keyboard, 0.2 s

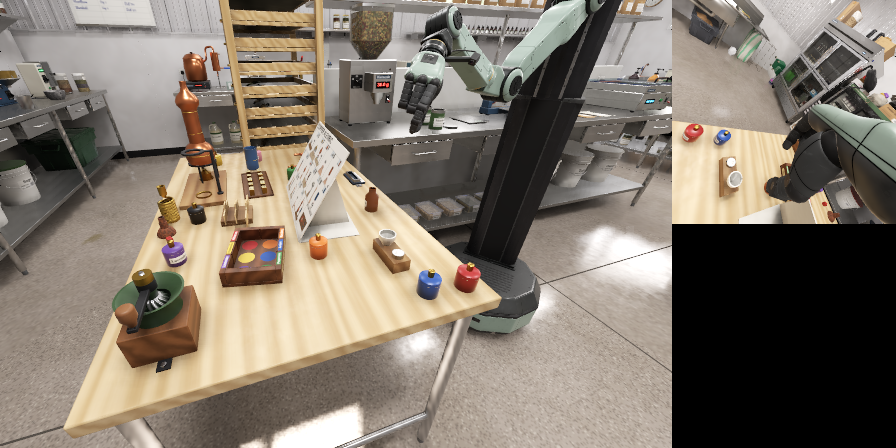R 193 146 700, -20 97 -11, -35 -18 -92, 35, tips 19 19 149, 19 93 150, 8 53 90, -13 48 80. Base. Camera 486, 0 52 85, 100 0 0

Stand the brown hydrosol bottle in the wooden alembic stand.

> a2 f15 w15 k2 e8 l2
